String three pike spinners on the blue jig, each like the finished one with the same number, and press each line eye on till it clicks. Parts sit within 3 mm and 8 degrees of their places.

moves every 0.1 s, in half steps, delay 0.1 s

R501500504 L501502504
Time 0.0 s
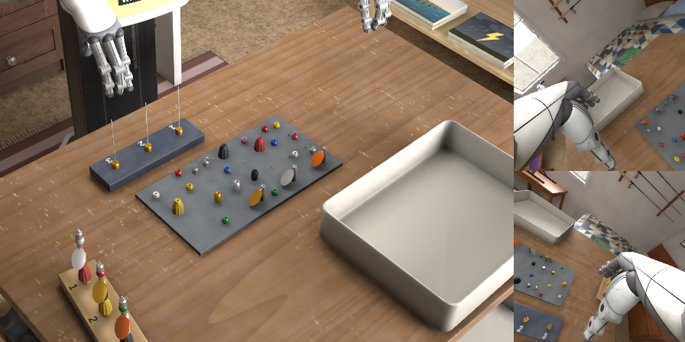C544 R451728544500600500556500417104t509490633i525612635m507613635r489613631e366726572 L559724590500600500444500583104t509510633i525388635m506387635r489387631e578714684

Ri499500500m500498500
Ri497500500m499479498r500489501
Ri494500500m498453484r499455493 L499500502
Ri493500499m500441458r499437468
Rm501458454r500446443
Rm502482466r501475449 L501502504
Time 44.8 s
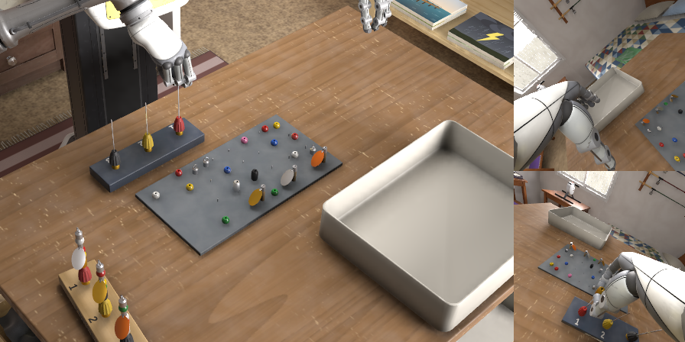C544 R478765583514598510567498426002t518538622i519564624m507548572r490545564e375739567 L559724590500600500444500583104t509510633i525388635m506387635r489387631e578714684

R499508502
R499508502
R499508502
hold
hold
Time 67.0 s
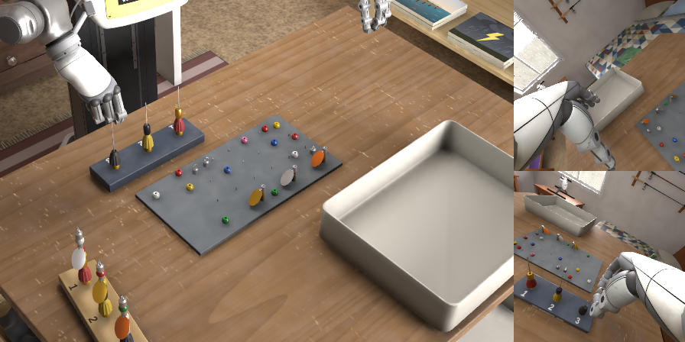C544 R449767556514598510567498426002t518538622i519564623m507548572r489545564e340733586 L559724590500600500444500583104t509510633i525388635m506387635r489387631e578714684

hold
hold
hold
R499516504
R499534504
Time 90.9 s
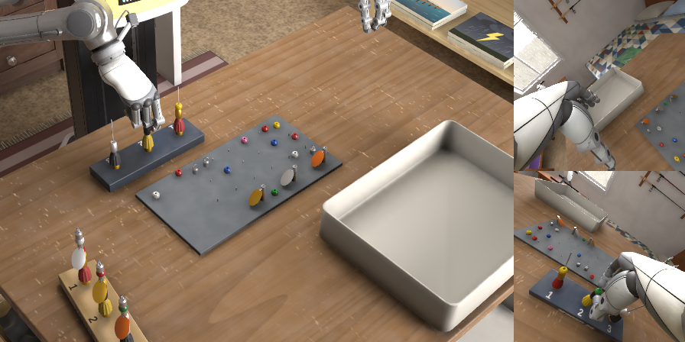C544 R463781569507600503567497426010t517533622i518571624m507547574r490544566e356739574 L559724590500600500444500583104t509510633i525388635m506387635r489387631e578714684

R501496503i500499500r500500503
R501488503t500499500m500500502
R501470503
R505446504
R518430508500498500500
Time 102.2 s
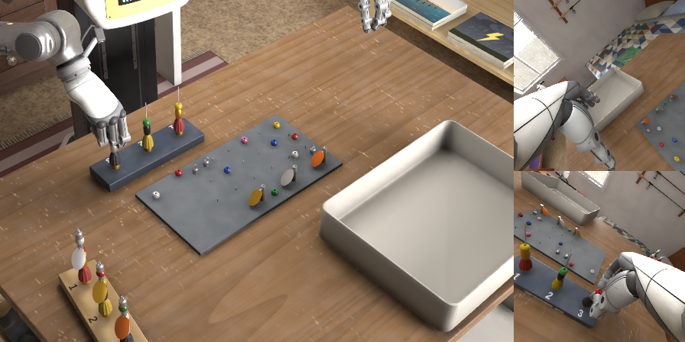C544 R448781556507600503567498426003t517537622i519564623m507548574r490544566e341735584 L559724590500600500444500583104t509510633i525388635m506387635r489387631e578714684

Rt499502500i500498500
Rt500501500i500499500
Rt500499500i500501500
hold
Rt500499500
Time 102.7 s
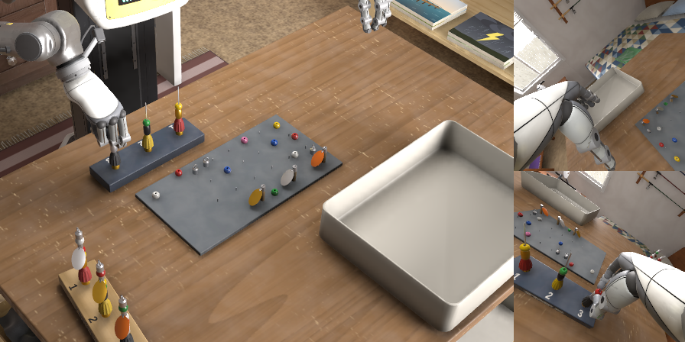C544 R448781556507600503567498426004t517536622i519565624m507548574r490544566e341735584 L559724590500600500444500583104t509510633i525388635m506387635r489387631e578714684

Rt500499500i500501500
Rt499497500i499503500
Rt499496500i499504500
Ri499504500m500500502r500499502
Rt500497500i500503500m500499505r500499504
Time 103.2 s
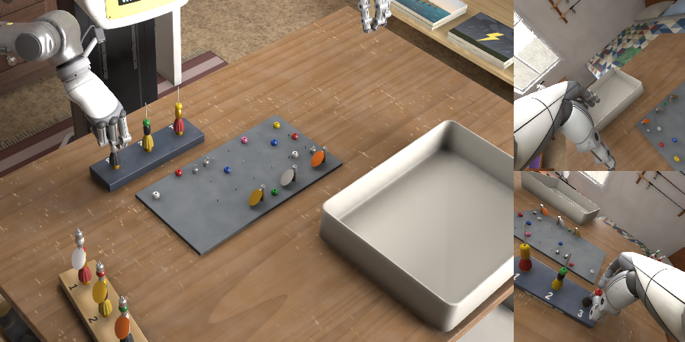C544 R448781556507600503567498426010t517533622i518569623m507548574r490544566e341735584 L559724590500600500444500583104t509510633i525388635m506387635r489387631e578714684

Ri500502500m500499505r500499504
Rm500500504r500500503
hold
R501492503r500500501
R501480503m500500501
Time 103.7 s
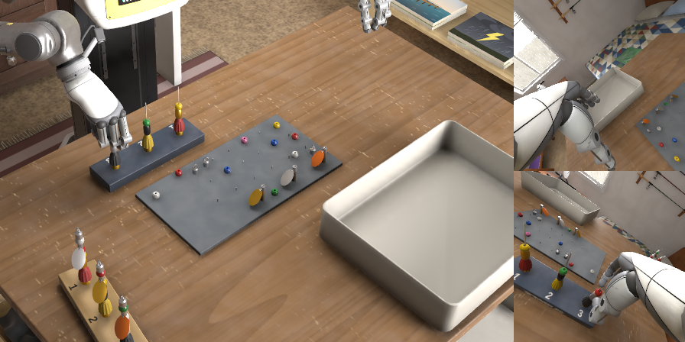C544 R449781556507600503567498426013t516530622i518571624m507547579r490544571e341735584 L559724590500600500444500583104t509510633i525388635m506387635r489387631e578714684

R506458506500502500500
R514440509500506500500
R535434514500510500500
R556440521500514500500
R579458529500518500500
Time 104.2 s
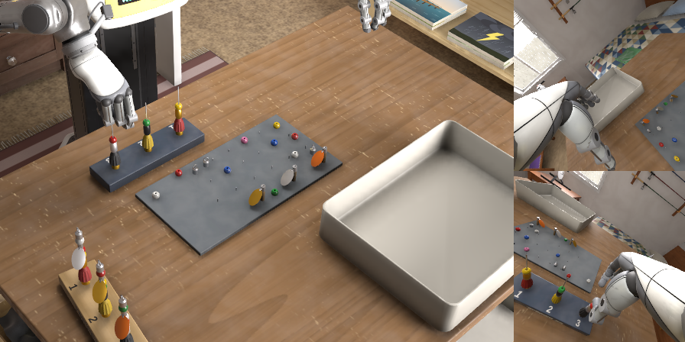C544 R454768557507600503563497422013t516530622i518571624m507547580r490543571e346733581 L559724590500600500444500583104t509510633i525388635m506387635r489387631e578714684

R594476534500522500500
R602492537497524501500
R602504537497526501500
R601514539498526499500
R601520539500526500500
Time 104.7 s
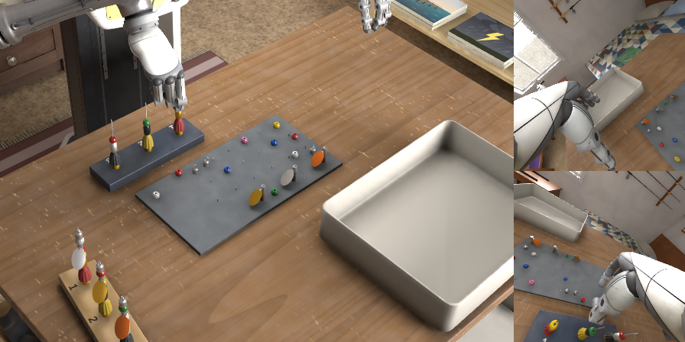C544 R479764566507600501544498410013t516530622i518571624m507547580r490543571e378733567 L559724590500600500444500583104t509510633i525388635m506387635r489387631e578714684

R600526536500526500500
R598530535498528499500e634484503
R595536537498528499500e625460517
R593538536498526499500e621454529
R592540533498524499500e615462535
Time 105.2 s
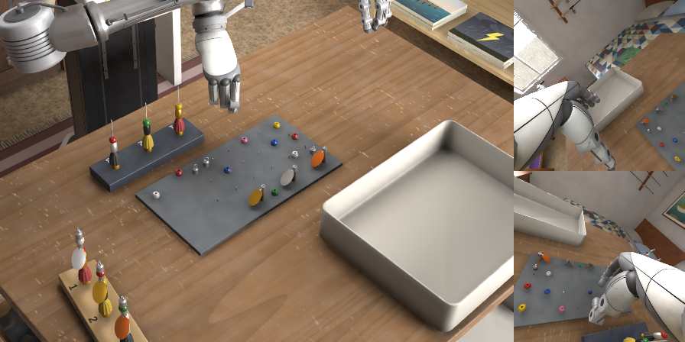C544 R509773576507600499518498402013t516530622i518571624m507547580r490543571e421728567 L559724590500600500444500583104t509510633i525388635m506387635r489387631e578714684

R591544531499524497500e614490537
R586550531501522498500e609500541
R583554530501520498500e602500547
R573554527499516497500
R558552522499512497500
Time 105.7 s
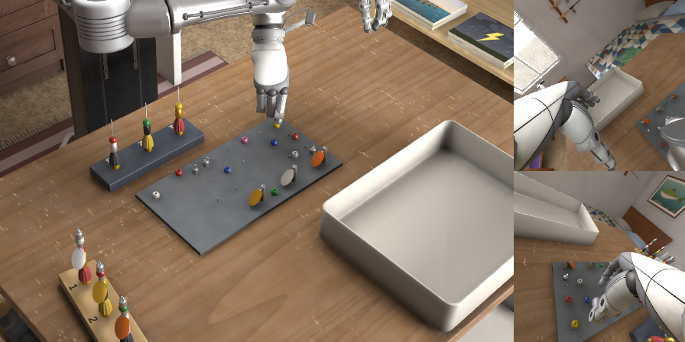C544 R530785583506600497499497400013t516530622i518571624m507547580r490543571e445726577 L559724590500600500444500583104t509510633i525388635m506387635r489387631e578714684

R536548512
R517538506
R503522503
R497510501
R497502501500500500500
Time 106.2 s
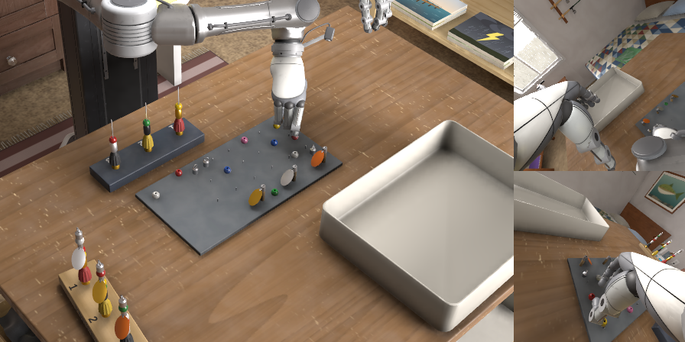C544 R538794586507600497495497400013t516530622i518571624m507547580r490543571e456732582 L559724590500600500444500583104t509510633i525388635m506387635r489387631e578714684

hold
hold
R496502499
hold
hold
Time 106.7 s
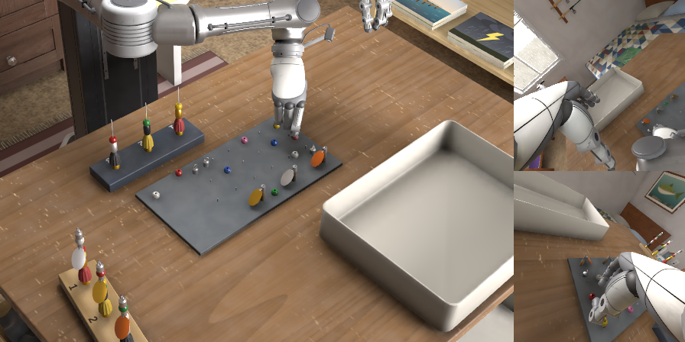C544 R538794586507600497495497400013t516530622i518571624m507547580r490543571e456732582 L559724590500600500444500583104t509510633i525388635m506387635r489387631e578714684

R496500501
R494500500
R494502498
hold
hold
R499510502
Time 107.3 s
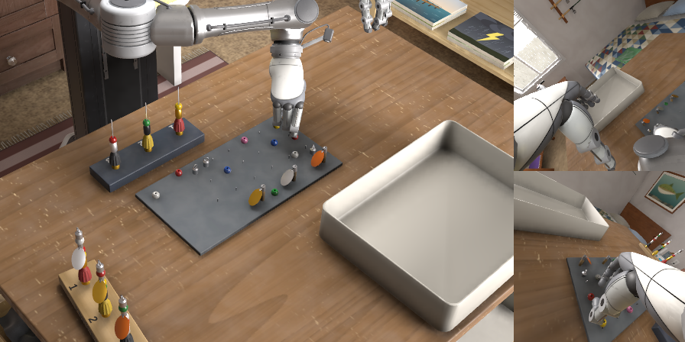C544 R537794585507600497495497400013t516530622i518571624m507547580r490543571e455732582 L559724590500600500444500583104t509510633i525388635m506387635r489387631e578714684

R502520501
R502530501
R500532500
R497524501
R497514501
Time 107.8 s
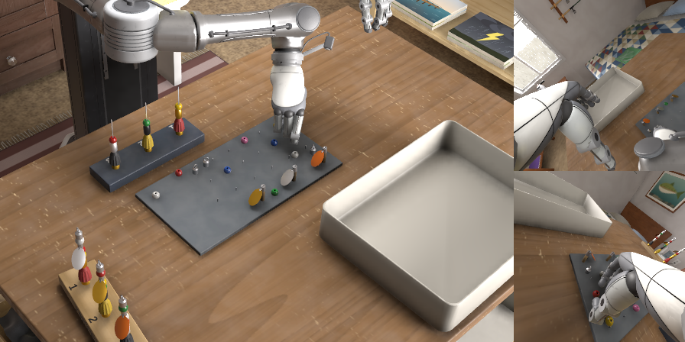C544 R538800585507600497495497400013t516530622i518571624m507547580r490543571e456736582 L559724590500600500444500583104t509510633i525388635m506387635r489387631e578714684

hold
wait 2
Rt500501500i500499500
Rt500504500i500495500
hold
Rt501504500
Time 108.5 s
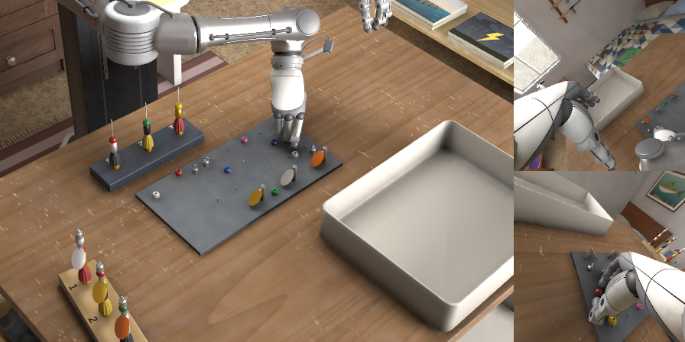C544 R538801585507600497495497400011t517531622i518570623m507547580r490543571e457736582 L559724590500600500444500583104t509510633i525388635m506387635r489387631e578714684

Rt501504500i501496500
Rt501504500i501496500
Rt501504500i501496500
Rt500499500i499500500
Rt500502499i500498499m500500499r500500499
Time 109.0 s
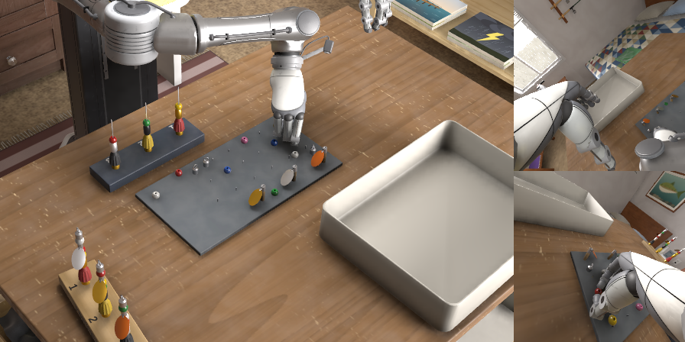C544 R538801585507600497495497400003t517537622i519565623m507547580r490543571e457736582 L559724590500600500444500583104t509510633i525388635m506387635r489387631e578714684

Rm500500497r500500497
Rm500500496
R497494501r500500497
R496480501m500500497r500501498
R485458499500496500500r500501498
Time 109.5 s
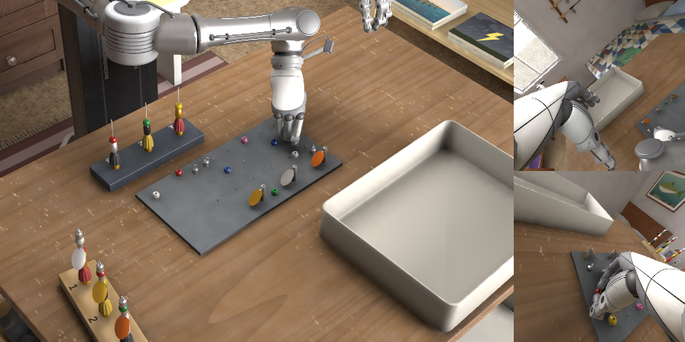C544 R538800585507600497495497400003t517537622i519565623m507547576r490543567e456735582 L559724590500600500444500583104t509510633i525388635m506387635r489387631e578714684

R468440500500490500500m500500498
R446430498500478500500
R425432496500470500500
R415438496502466501500e395466456
R415446496502464501500e389474460
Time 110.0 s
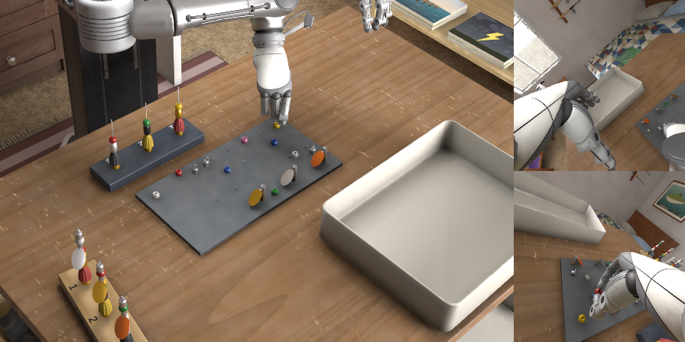C544 R526784585507600498513497401003t517537622i519565623m507547574r490544566e437724573 L559724590500600500444500583104t509510633i525388635m506387635r489387631e578714684

R415454494502462501500
R417458497500462500500
R414460498500462500500
R410462497501464503500
R405462495501464503500
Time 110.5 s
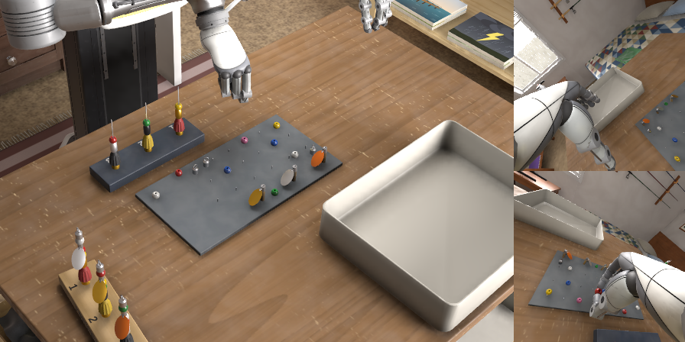C544 R505772584508600500543496410003t517537622i519565623m507547574r490544566e412719568 L559724590500600500444500583104t509510633i525388635m506387635r489387631e578714685

R403464494502466501500
R410474497502472501500
R423484497502480501500
R448498499
R470510500
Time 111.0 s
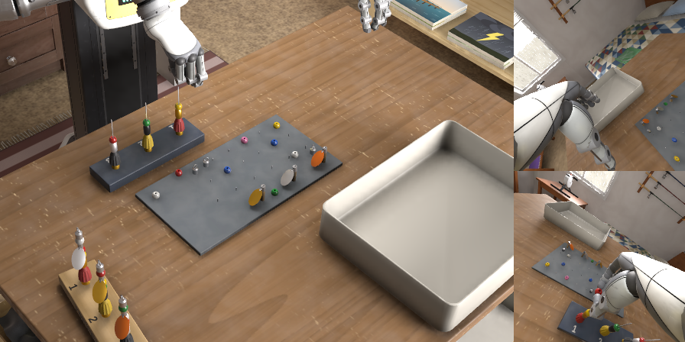C544 R482764583508600502566497425003t517537622i519565623m507547574r490544566e379719570 L559724590500600500444500583104t509510633i525388635m506387635r489387631e578714684

R489512501
R497508501
hold
hold
hold
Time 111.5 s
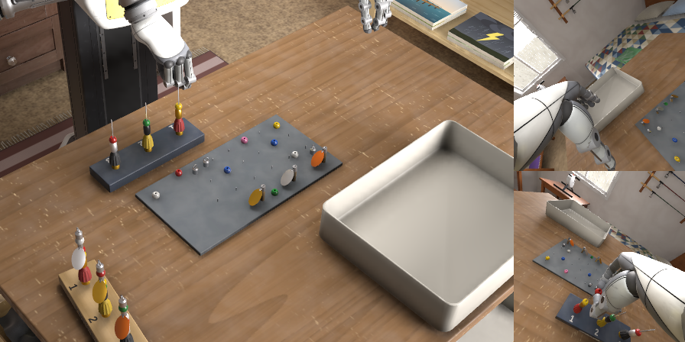C544 R478766582507600503567497425003t517537622i519565623m507547574r490544566e374720571 L559724590500600500444500583104t509510633i525388635m506387635r489387631e578714684

hold
hold
R503500505
hold
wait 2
R499502502500498500500
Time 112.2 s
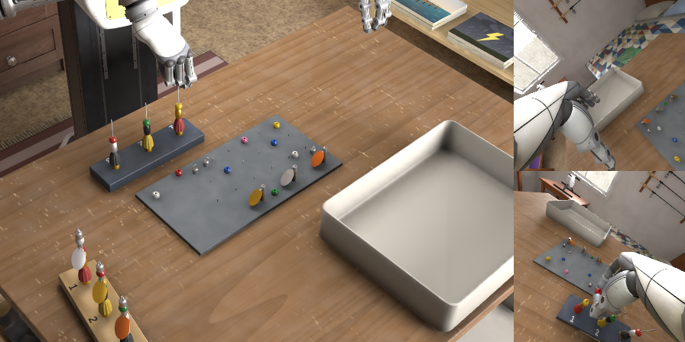C544 R478766583507600503567497425003t517537622i519565623m507547574r490544566e375719571 L559724590500600500444500583104t509510633i525388635m506387635r489387631e578714684

hold
hold
R499502502
R501506503
R501508504
R499508504
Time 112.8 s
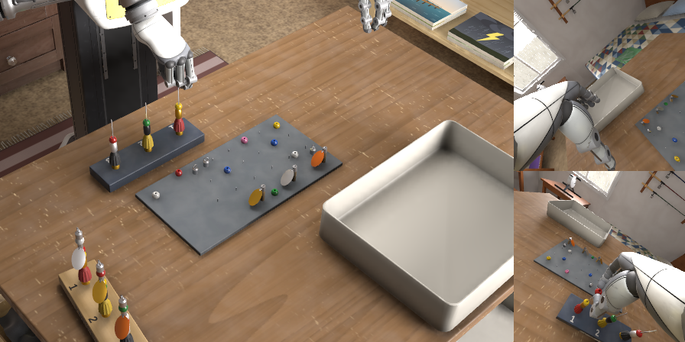C544 R478767583507600503567498426003t517537622i519565623m507547574r490544566e375720571 L559724590500600500444500583104t509510633i525388635m506387635r489387631e578714684

R499508502
R499508502
R499508502
hold
hold
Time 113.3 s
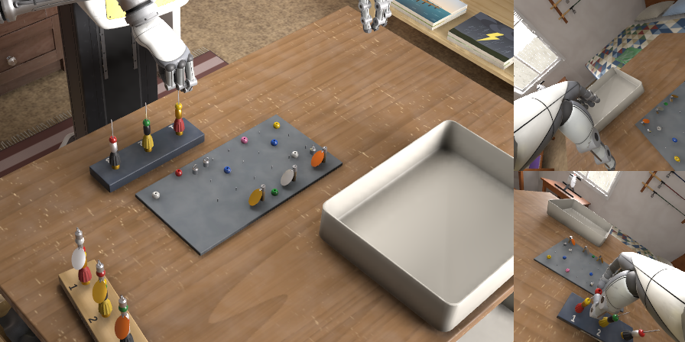C544 R478768583507600503567497426003t517537622i519565623m507547574r490544566e375721570 L559724590500600500444500583104t509510633i525388635m506387635r489387631e578714684

hold
R499516502
R499530502t499502500
R499540504t499502500
R499542504t499502500
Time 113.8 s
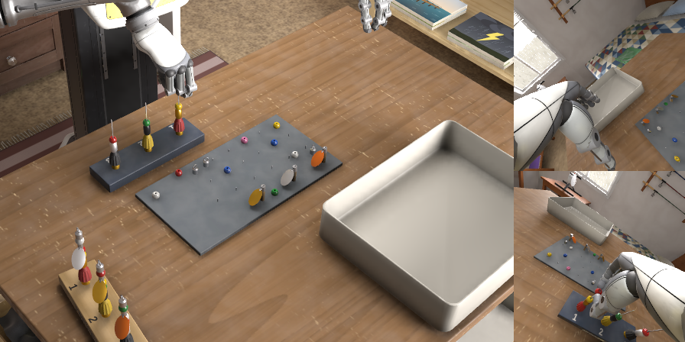C544 R478773583507600503567498426003t517537622i519565623m507547574r490544566e375723570 L559724590500600500444500583104t509510633i525388635m506387635r489387631e578714684

R499534502t499502499i500497499
R499520502t499502499
R499510502t499502499
Rt499502499
Rt499502500
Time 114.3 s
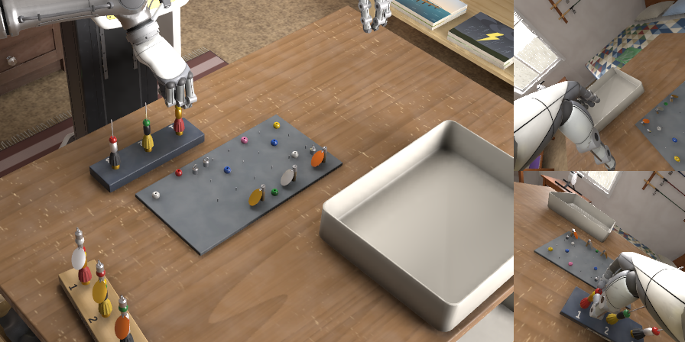C544 R478778583507600503567497426003t517537622i519564623m507547574r490544566e375725569 L559724590500600500444500583104t509510633i525388635m506387635r489387631e578714684

Rt499502500
Rt499502500i500498500
Rt500501500i500499500
Rt500500499i500501500
Rt500499499
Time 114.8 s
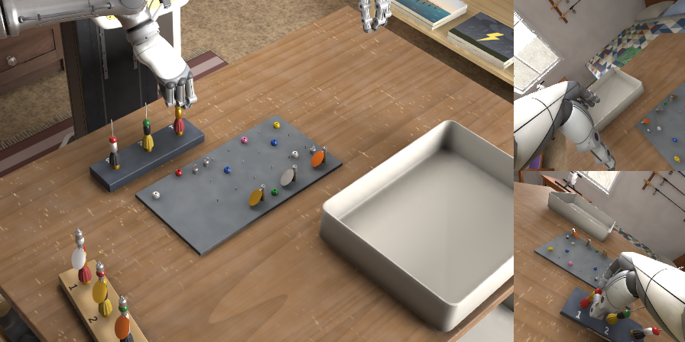C544 R478778583507600503567498426003t517537622i518565624m507547574r490544566e375725569 L559724590500600500444500583104t509510633i525388635m506387635r489387631e578714684

Ri500501499
Rt500498500i500501500
Rt499497500i499503500
Rt499495500i499504500m500500501r500500501
Ri499504500m500500504r500499503
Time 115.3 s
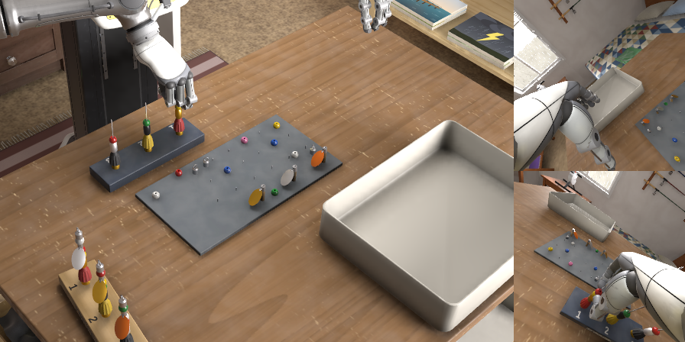C544 R478778583507600503567497426008t517533622i518568623m507547574r490544566e375725569 L559724590500600500444500583104t509510633i525388635m506387635r489387631e578714684

Rm500500505r500499504
R499500504m500500504r500499504
R499492504i500501500
R503480503500502500500m500500502
R515462505500506500500e523472501
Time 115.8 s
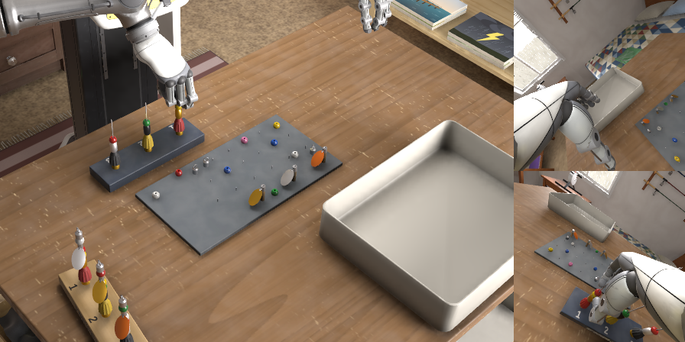C544 R478777583507600503567498426012t516531622i518571623m507547579r490543571e375725569 L559724590500600500444500583104t509510633i525388635m506387635r489387631e578714684

R531452508500512500500
R554458514499524502500
R572470518497534501500
R580486521498538499500
R575496521498538499500
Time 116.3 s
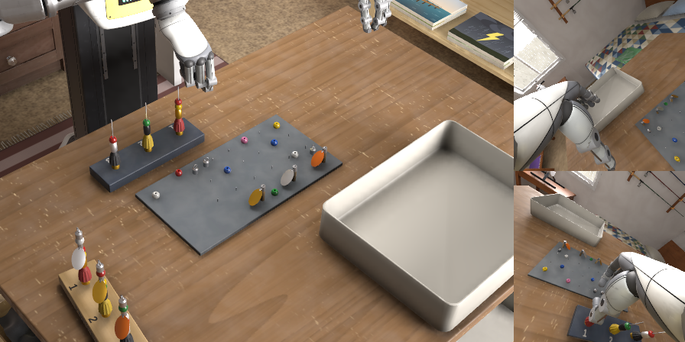C544 R493767586507600501547498412012t516531622i518572623m507547580r490543571e400717568 L559724590500600500444500583104t509510633i525388635m506387635r489387631e578714684

R569504519498538499500
R566510518498538499500
R564518517500538500500
R562524517500540500500e603486533
R560530516498538499500e595472543
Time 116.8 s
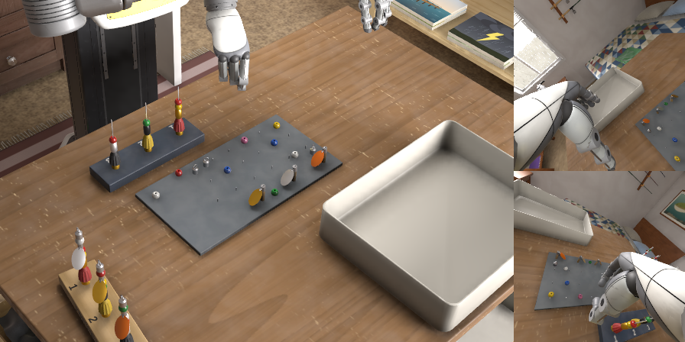C544 R510769590507600500516498401012t516531622i518572623m507547580r490543571e424715571 L559724590500600500444500583104t509510633i525388635m506387635r489387631e578714684

R557536517498538499500e589470549
R554546516498538499500e590480554
R551554513498538499500e585502548
R541566510499534497500e574528536
R531576508501530498500e562536529
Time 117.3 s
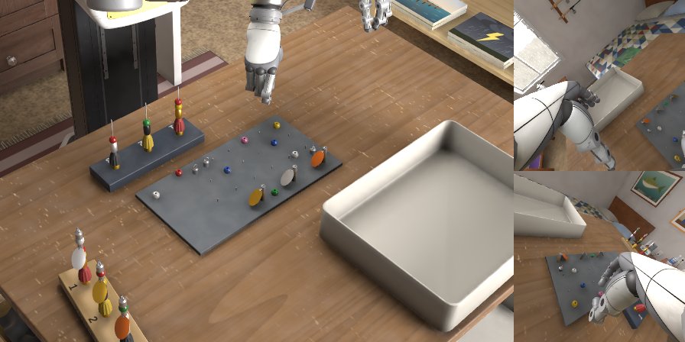C544 R525781594506600496480497402012t516531622i518572623m507547580r490543571e450711584 L559724590500600500444500583104t509510633i525388635m506387635r489387631e578714684

R516566503500518500500e541522522
R504546501e520510511
R497524501
R495510503
R497504501501500498500
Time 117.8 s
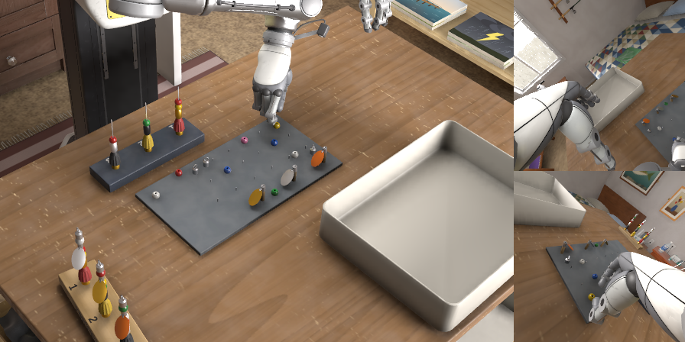C544 R528794594505600495469497405012t516531622i518572623m507547580r490543571e460717589 L559724590500600500444500583104t509510633i525388635m506387635r489387631e578714684

hold
hold
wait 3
R496500501
R494500500
hold
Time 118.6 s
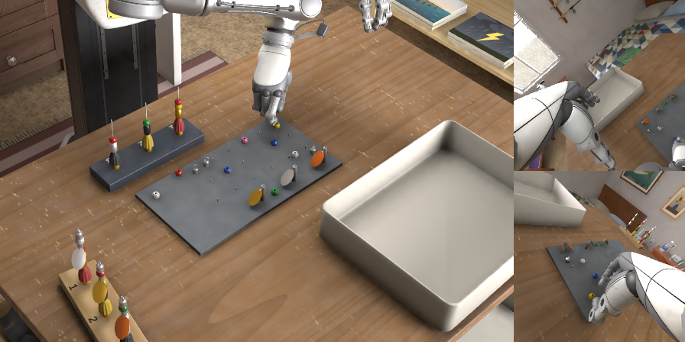C544 R529794594506600495469497405012t516531622i518572623m507547580r490543571e459718589 L559724590500600500444500583104t509510633i525388635m506387635r489387631e578714684

hold
hold
R500510500
R503520499
R501530498
R498534499
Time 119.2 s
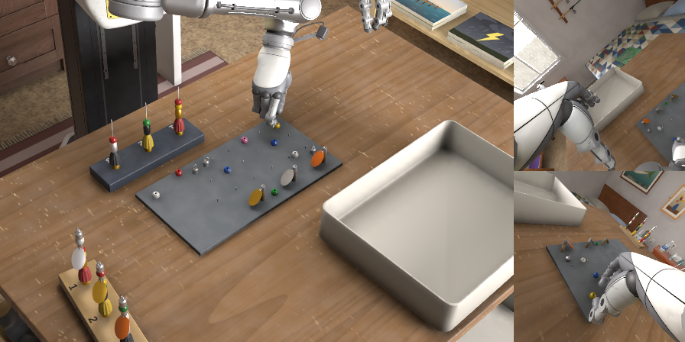C544 R529797594506600495469497405012t516531622i518572623m507547580r490543571e460720589 L559724590500600500444500583104t509510633i525388635m506387635r489387631e578714684

R497526501
R497514501
hold
Rt500499501
hold
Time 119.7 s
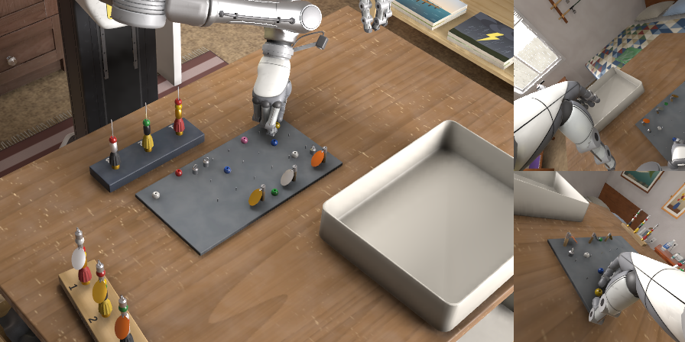C544 R529801594506600495469497405012t516531622i518571623m507547580r490543571e461722589 L559724590500600500444500583104t509510633i525388635m506387635r489387631e578714684

Ri500500501
R498504499
hold
Rt500501500i500499500
Rt501505500i501495500
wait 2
Rt501504500i500496500
Rt501504500i500496500
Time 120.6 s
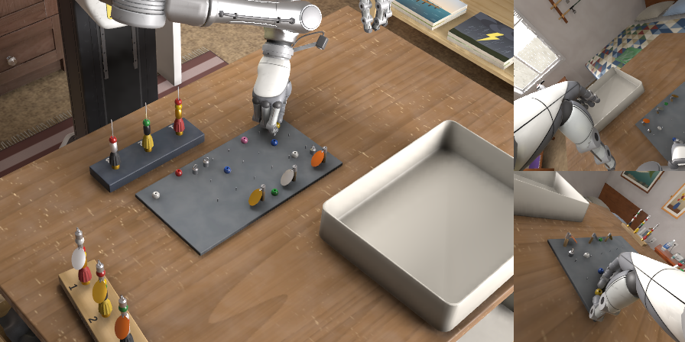C544 R529801594506600495469497405006t517535622i519567623m507547580r490543571e461722589 L559724590500600500444500583104t509510633i525388635m506387635r489387631e578714684

Rt501504500i500496500
Rt500501500i500499500
R497502501t500502499i500498499m500500498r500501498
R497496501m500500497r500500497
R496484501t500503499i500497499m500500496r500500497
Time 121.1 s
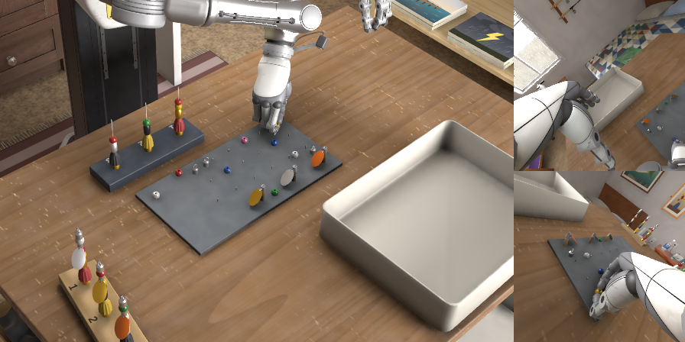C544 R529801594506600495469497405003t517537622i519565623m507547579r490544570e461722589 L559724590500600500444500583104t509510633i525388635m506387635r489387631e578714684

R494458500500496500500m500500497r500500497
R488438498500490500500
R475422494500480500500m500501498r500501498
R458412486500472500500
R444420479500466500500
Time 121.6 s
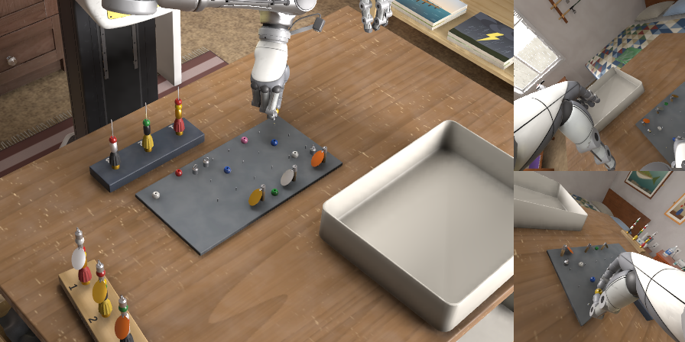C544 R527789593506600496477497403002t518537622i519564623m507547575r490544566e455713587 L560724590500600500444500583104t509510633i525388635m506387635r489387631e578714684

R436434476500464500500
R430446476500464500500
R428456476502464501500
R429464474501464503500
R427470473499464502500
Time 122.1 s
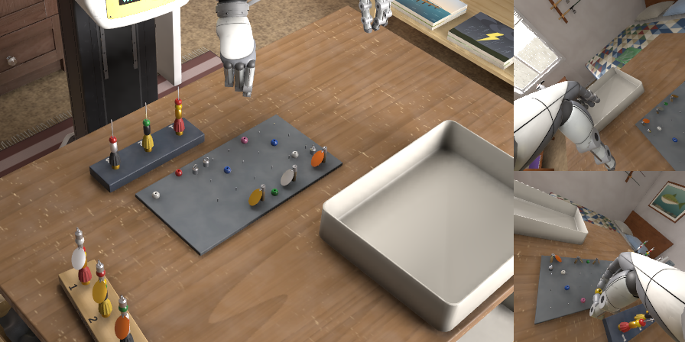C544 R510771587508600498510497401003t518537622i519564623m507548574r490544566e427701578 L559724590500600500444500583104t509510633i525388635m506387635r489387631e578714684

R424474474500466500500
R422478474502466501500
R419482470502464501500
R415486469500464500500
R410492467500464500500e361524516
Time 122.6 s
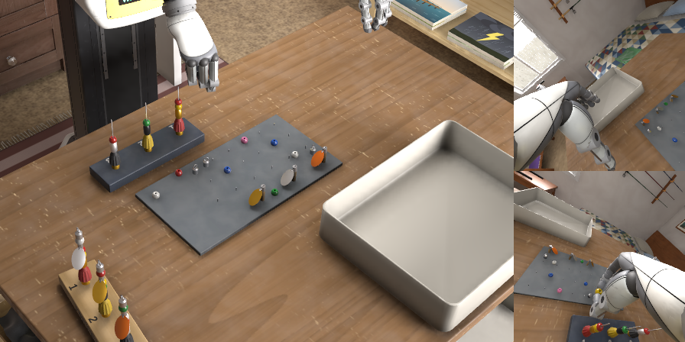C544 R487763578507600501546497411003t518537622i519564623m507548574r490544566e385704574 L559724590500600500444500583104t509510633i525388635m506387635r489387631e578714684

R405496468500466500500e364526528
R413502470502472501500
R428508476502480501500
R451516481
R473520491
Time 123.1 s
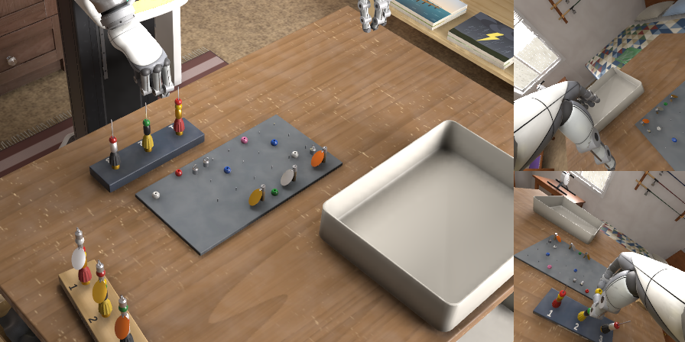C544 R465763570507600503567497426003t518537622i519564623m507548574r490544566e356711582 L559724590500600500444500583104t509510633i525388635m506387635r489387631e578714684

R490516499
hold
hold
hold
hold
R501502503
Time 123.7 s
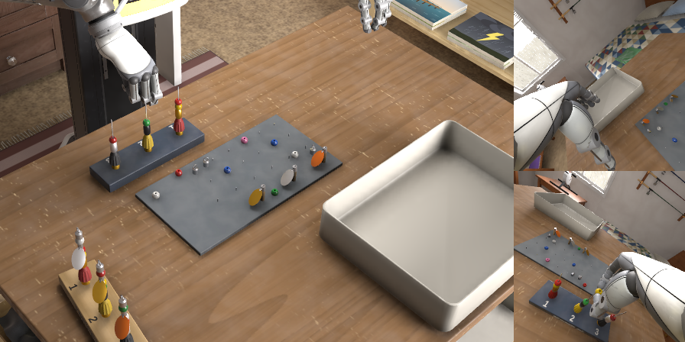C544 R463766569507600503567498426003t518537622i519564623m507548574r490544566e355711582 L559724590500600500444500583104t509510633i525388635m506387635r489387631e578714684

R503502503
R503502505
Rt499502499m500500499
Rt499502499
Rt499502500
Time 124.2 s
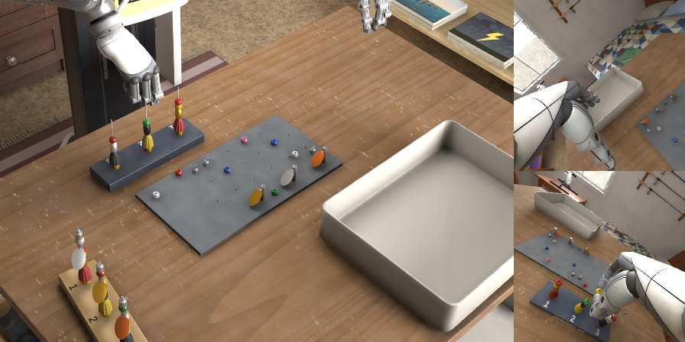C544 R463766569507600503567498426003t518537622i519564623m507548574r490544566e355711582 L559724590500600500444500583104t509510633i525388635m506387635r489387631e578714684

Rt499503500
Rt499503499
Rt499503499
Rt499503499
Rt499503499
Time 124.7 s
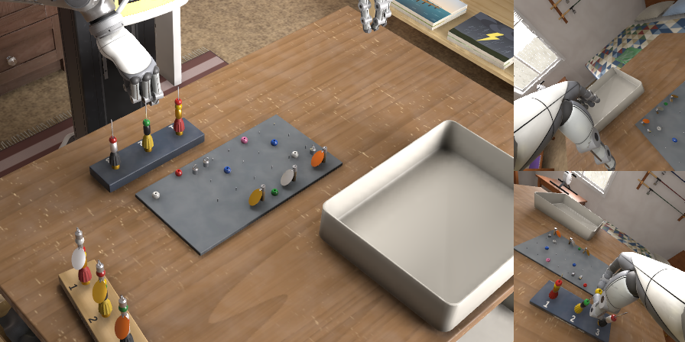C544 R463766569507600503567498426003t518537622i519564623m507548573r490544566e355711582 L559724590500600500444500583104t509510633i525388635m506387635r489387631e578714684

Rt499503499
Rt499503499
Rt499503499
R501502503t499503499
R501504503t499503499
R499508502t499503499
R499508502t499503499
R499508502t499503499
R501508503t499503499
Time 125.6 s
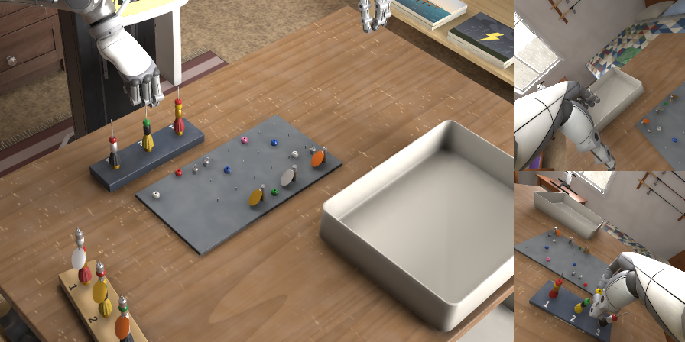C544 R463767569507600503567498426003t518537622i519564623m507548573r490544566e356712582 L559724590500600500444500583104t509510633i525388635m506387635r489387631e578714684

R501508503t499503499
Rt499503499i501497499
Rt499503499
Rt499503499
Rt499503499i500497499
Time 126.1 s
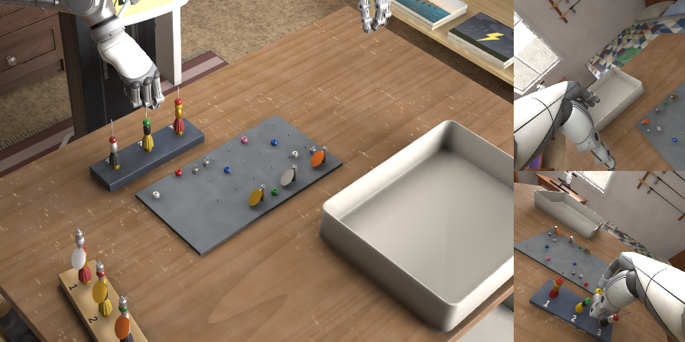C544 R463768569507600503567498426003t518537622i519564623m507548573r490544566e356712581 L559724590500600500444500583104t509510633i525388635m506387635r489387631e578714684

Rt499503499
R499504502t499503499
R499516504t499503499
R499528504t499503499
R501538503t499503499
